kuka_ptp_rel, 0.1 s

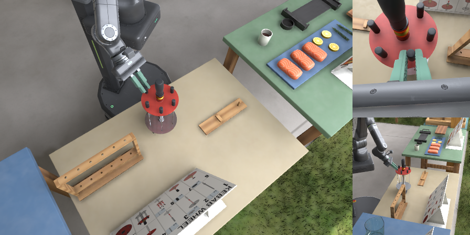R joints 67 33 102 69 34 75, 328 -397 278, 65 -21 -73, -31 -95 0, 12. Torso joints 527. Base. Camera 587 -812 1000, -13 43 -89, 93 36 3

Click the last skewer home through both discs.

PTP_REL {A1 0.25, A2 0.87, A3 0.03, A4 1.21, A5 -0.13, A6 -1.67}
GRIP(0.0)
